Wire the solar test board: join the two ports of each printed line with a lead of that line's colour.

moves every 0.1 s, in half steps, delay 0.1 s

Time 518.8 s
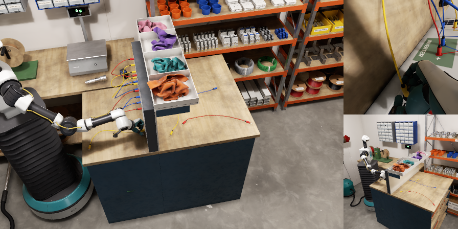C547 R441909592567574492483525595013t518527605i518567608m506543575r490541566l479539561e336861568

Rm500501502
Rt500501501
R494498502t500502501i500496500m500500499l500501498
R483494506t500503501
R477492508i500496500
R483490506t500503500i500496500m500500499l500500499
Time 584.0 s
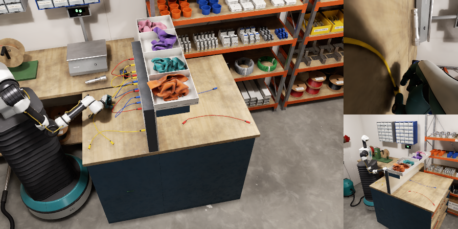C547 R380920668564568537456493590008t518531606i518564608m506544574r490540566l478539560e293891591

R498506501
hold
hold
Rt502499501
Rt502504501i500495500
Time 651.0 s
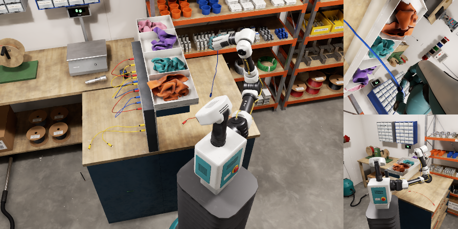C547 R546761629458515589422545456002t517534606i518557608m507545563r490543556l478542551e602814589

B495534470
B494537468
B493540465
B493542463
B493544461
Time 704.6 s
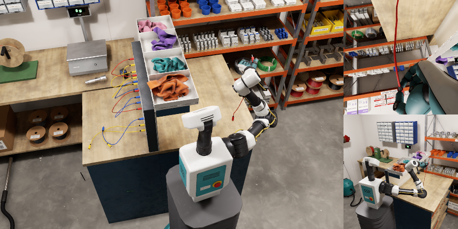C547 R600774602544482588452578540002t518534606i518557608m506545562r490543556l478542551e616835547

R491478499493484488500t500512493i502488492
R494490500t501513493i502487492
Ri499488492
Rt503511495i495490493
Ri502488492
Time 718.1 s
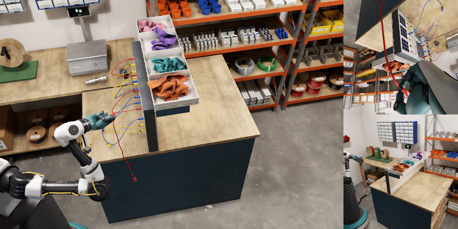C547 R425771503588483544489583555001t517535606i518557608m506545562r490543556l478542551e403827446

B524532484
B528536482
B531540480
B535544477
B537547475
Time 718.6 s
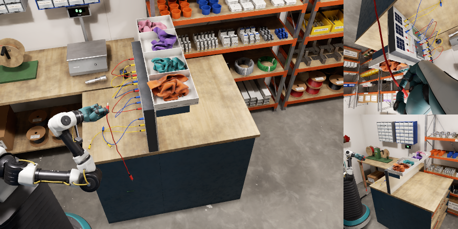C547 R417771514591483538492583556001t517535606i518557608m506545562r490543556l478542551e392827457

B540551474
B542554473
B544556472
B546557470
B546558470
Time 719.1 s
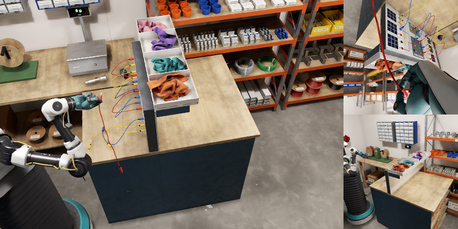C547 R406771532594483529498583556001t517535606i518557608m506545562r490543556l478542551e376827477

B546558470
B547558470
B547558469
B546558469
B545558470
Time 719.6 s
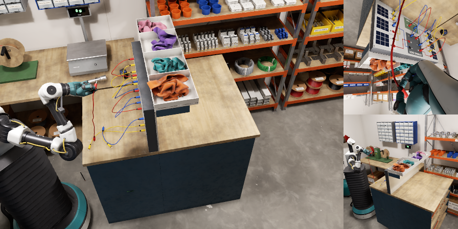C547 R398771551597483519504583556001t517535606i518557608m506545562r490543556l478542551e361827501

B544556472
B542553473
B539549475
B537547476
B534543478
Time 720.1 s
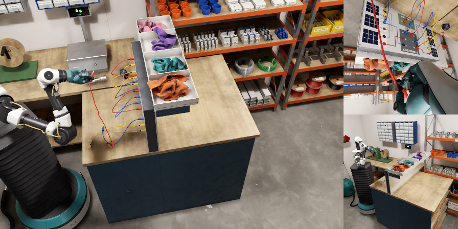C547 R391771574598483508510583555001t517535606i518557608m506545562r490543556l478542551e349827525

B530539480
B527535482
B523530484
B519525487
B516520490
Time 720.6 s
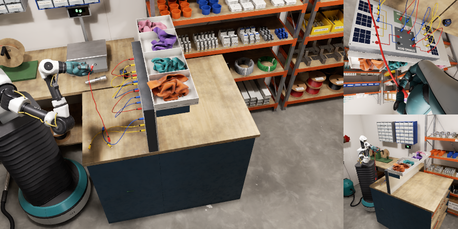C547 R387771587599483502513583554001t517535606i518557608m506545562r490543556l478542551e342827542

B511514493
B507509495
hold
hold
hold
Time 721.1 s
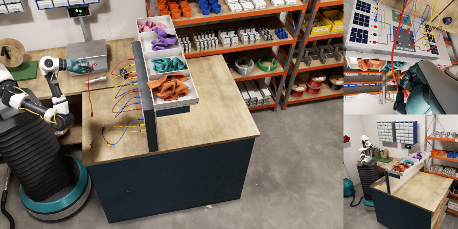C547 R387771591599483500515583554001t517535606i518557608m506545562r490543556l478542551e340827548

hold
hold
hold
hold
hold
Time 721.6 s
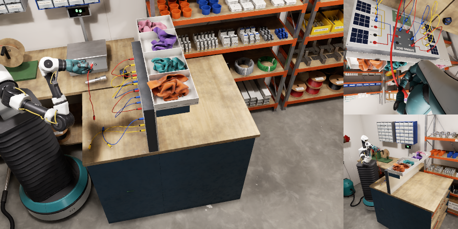C547 R386771590599483500514583554001t517535606i518557608m506545562r490543556l478542551e340827549

hold
hold
R498494505
hold
hold
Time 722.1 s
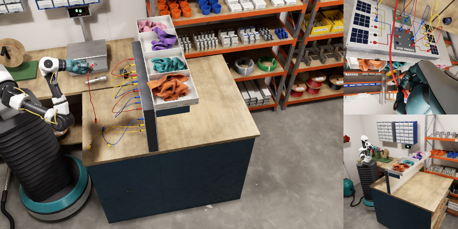C547 R386771590599483500514583554001t517535606i518557608m506545562r490543556l478542551e340827549

hold
hold
hold
hold
hold
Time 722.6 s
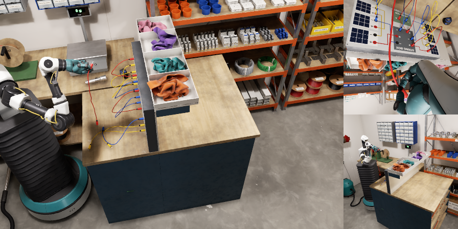C547 R386771590599483500515583554001t517535606i518557608m506545562r490543556l478542551e340827549

hold
hold
hold
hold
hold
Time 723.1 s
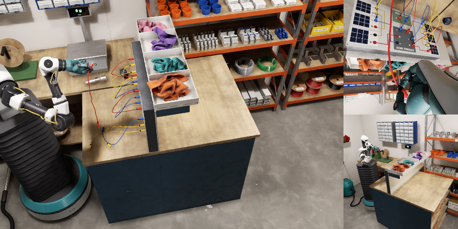C547 R386771590599483500515583554001t517535606i518557608m506545562r490543556l478542551e340827549

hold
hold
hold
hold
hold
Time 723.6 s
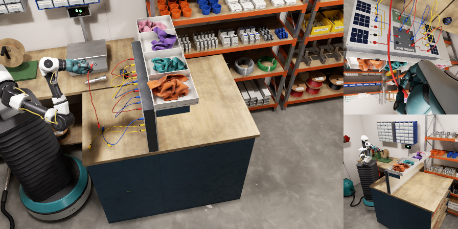C547 R386771590599483500515583554001t517535606i518557608m506545562r490543556l478542551e340827549

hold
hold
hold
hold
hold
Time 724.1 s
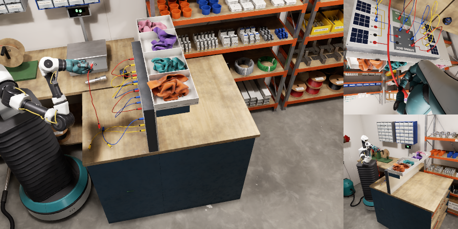C547 R386771590599483500515583554001t517535606i518557608m506545562r490543556l478542551e340827549

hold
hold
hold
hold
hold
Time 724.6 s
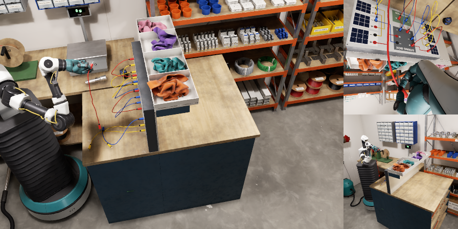C547 R386771590599483500515583554001t517535606i518557608m506545562r490543556l478542551e340827549

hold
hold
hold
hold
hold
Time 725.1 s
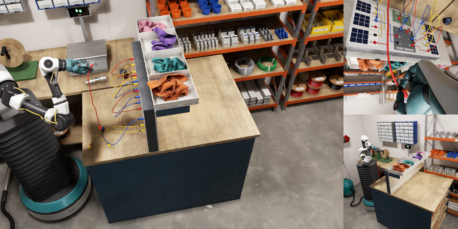C547 R386771590599483500515583554001t517535606i518557608m506545562r490543556l478542551e340827549

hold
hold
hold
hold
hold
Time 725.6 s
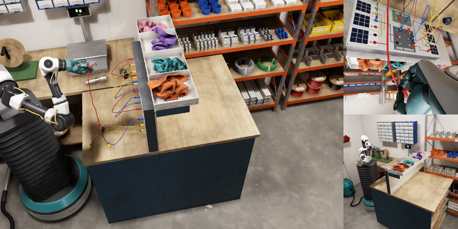C547 R386771590599483500515583554001t517535606i518557608m506545562r490543556l478542551e340827549

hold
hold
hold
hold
R503494514506496504500
R509492524515490512500
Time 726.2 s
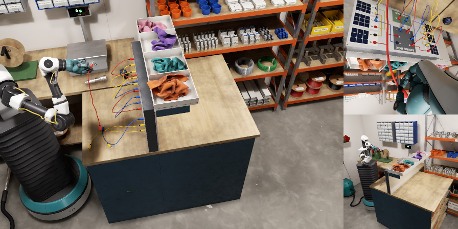C547 R387771591599483500514583555001t517535606i518557608m506545562r490543556l478542551e340827549

R514492538524482519500
R515490548530476525500
R508492552534472528500t500513493i503487491
R498492558532470529500t500512493i503487492
R482498568530468530500i503487491
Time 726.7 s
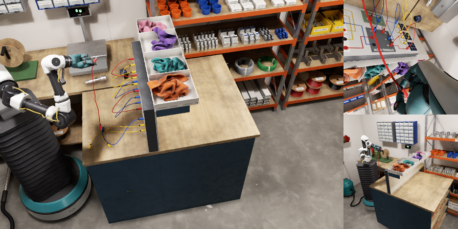C547 R390771600599499514490569571001t517535606i518557608m506545562r490543556l478542551e342825552

R470506581527466526500i503487492
R464516590521466522500
R463520598519466517500t503514493i504485490
R467520603520466514500t503517491i504482488
R474520603523468515500t504519489i505480486
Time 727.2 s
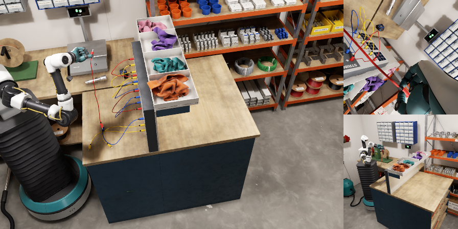C547 R382776624587515547452544576000t515536605i518557608m506545562r490543556l478542551e344826557

R478520604525470516500
R481520605528472518500t504516491i504483488
R484520602529474521500t503512494i503487491m500501499r500501499l500500499
R488522596529478521500t503510495i503489492
R493522581525484521500l500499500
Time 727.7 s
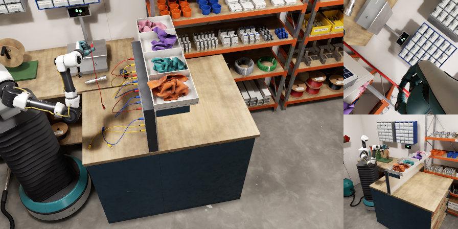C547 R377782652570514570428517568001t515535605i518557608m506545562r490543555l478542550e345838574

R496526572521488522500m500500501l500500501
R497526561518490521500
R498528552516492520500
R499532543511496519500
R500538536509498518500
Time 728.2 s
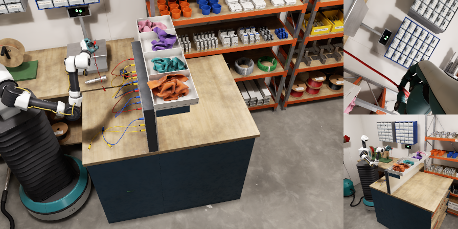C547 R376789668560513579421493561001t516535605i519557608m506546562r490544555l478542551e340850588

R501542521503502514500
R502542506498504511500
R503542490491506510500
R503542480488508507500
R505542468482510504500
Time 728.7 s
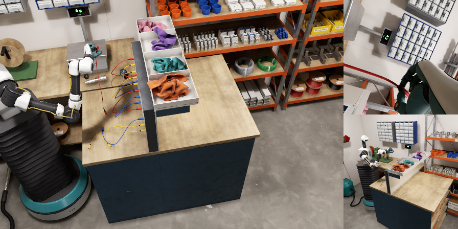C547 R378802671560522577425482564001t516535605i519557608m506546562r490544555l478542551e336857589

R506546459480510503500
R510548452478512504500
R515552448474516505500
R523554441472518504500
R530558436472520506500
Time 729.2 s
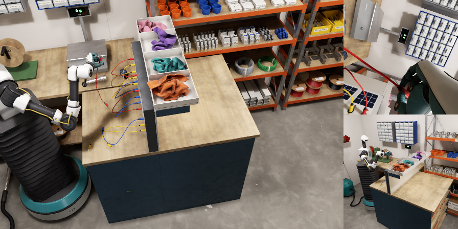C547 R382816659567538563434493574001t516535605i519557608m506546562r490544555l478542551e335858576

R537560431473522508500t503510496r500500501
R541560432476524511500
R548558434479526512500
R553556436481528513500i502489493
R561554440486530514500t502511495
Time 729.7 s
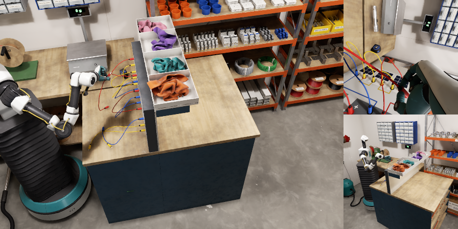C547 R394834640574556538451506587001t516535605i519557608m506546562r490544556l478542551e333856560

R565554444492530513500t502512494i503487492
R570556453498530513500t502511495i503489493
R576558462503530514500
R583556476505528513500t502512495i501488492
R586548490506522511500t503514493i495488491
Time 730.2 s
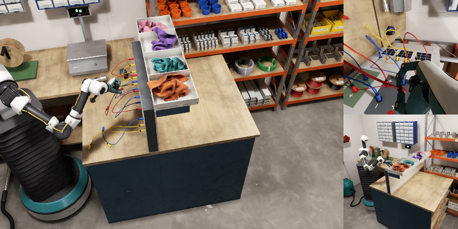C547 R413850626573567517475504597000t515536605i527555607m506546562r490544556l478542551e331857557

R572532504505514507500t505516491i497484489
R551512511t505519489i503481486
R524498508t505521487i504479484
Rt506523485i505477481
R496494501t505520488i504480484r500500499
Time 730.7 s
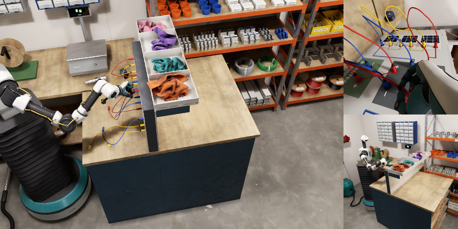C547 R428856626570570512483500599000t516536605i519557608m506546562r490544556l478542551e335857571

Rt504515492i503483488m500500498r500500498l500500499
Rt503511495i502487492
Rt503509496i502489493m500500499
R496496501m500500501r500500501l501500500
hold
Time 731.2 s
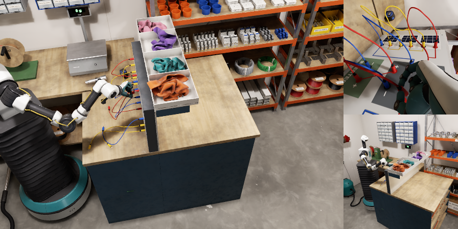C547 R428856626571570512483500599001t517536605i522557608m506546561r490544554l477542550e335857571

hold
hold
hold
hold
hold
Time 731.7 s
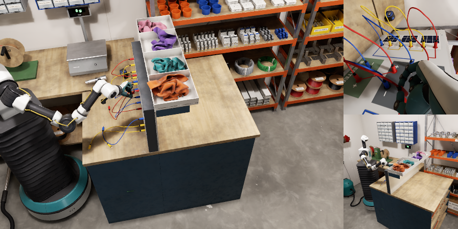C547 R428856626571569512483500599001t517536605i522557608m506546562r490544555l478542550e335857571

hold
R498496501499504509500
R500498500499508515500t504510495i500488492l500500501
R500500500499512520500
R499500498497512520500
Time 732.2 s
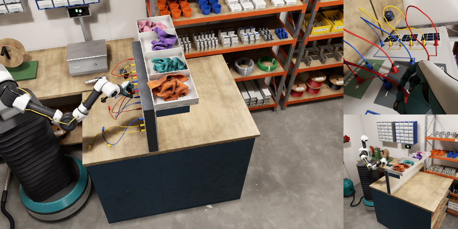C547 R428857626566574509487499599001t518535606i518557607m506546562r490544556l478542551e336856573

R500498500497512522500i502489493
R499498498499512520500
R497498499498508511500
hold
hold
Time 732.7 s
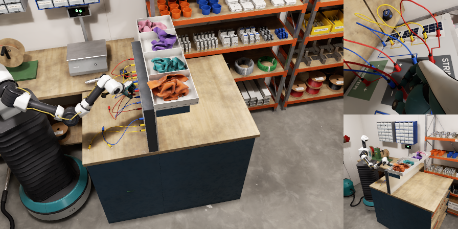C547 R428858626554584502496500600001t520535606i519557607m506546562r490544556l478542551e339853580

hold
R498496501501490497500
R498496501501480496500t500511495
R500496500502476493500
R498496501502478495500
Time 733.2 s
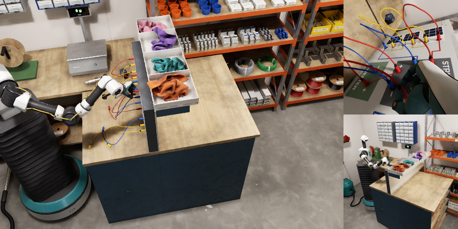C547 R428858626556583507487500599001t519535606i519557607m506546562r490544556l478542551e339852579

R496496501501486497500
R496496501
hold
hold
R501496502500498500500
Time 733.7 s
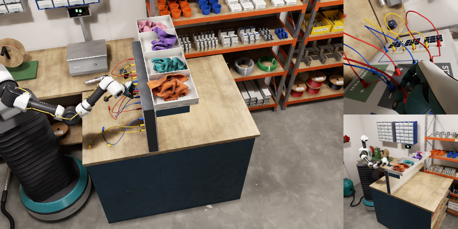C547 R429858626556582513478500598001t519535606i519557607m506546562r490544556l478542551e340850579

R505498502499494503500
R507500502499490503500
R505500502499492503500
R503498503
R501496504500498500500
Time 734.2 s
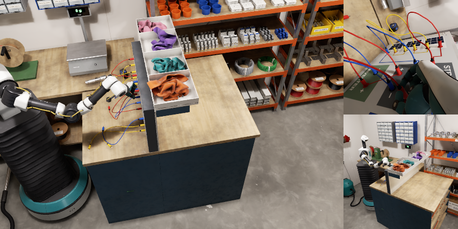C547 R431859627554583515473500596001t519535606i519557607m506546562r490544556l478542551e342847582

R503496503
R507496502
hold
Rt499511495
Rt499514493i503487491
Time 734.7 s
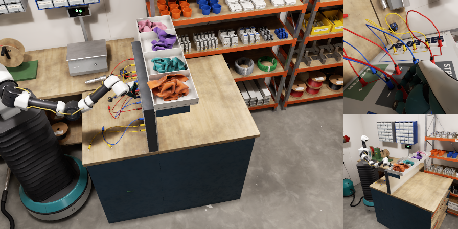C547 R432859627554583516472500596001t519535606i519557607m506546562r490544556l478542551e343844584

Rt500516491i504484489m500499501
Rt501520488i505481486
R491494499t501522486i505479484
R485494499t501524484i505478482
R480496497t501523486i505479484
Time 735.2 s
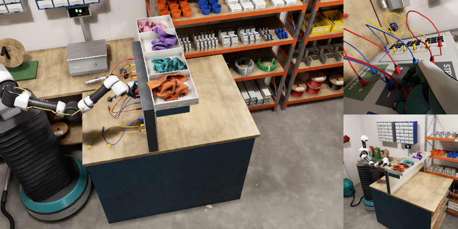C547 R432859627554583515472500596001t519535605i519557607m506545563r490544556l478542551e343845583

R480496497t501518490i504482487m500501499r499500499l500500499
Rt502513494i503485491m500501498r499501498
R492496501t502509496i502489493
Rr501500500
Rm500500501r500500501
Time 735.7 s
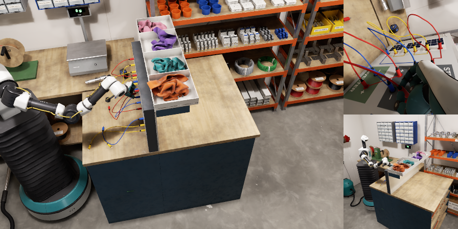C547 R429859627554583516472500596001t517535605i519557608m506546561r489544554l477542550e341848581

hold
R495496498499506503500
R492496496499512504500
R492498496499514504500
R492496496499512503500
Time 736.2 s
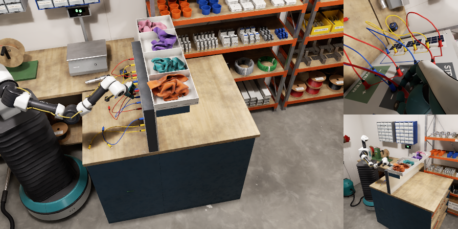C547 R428859626553584512478500597001t517535605i519557607m506546562r490544555l477542550e341848580

R495496498499508503500
hold
hold
hold
R504494501
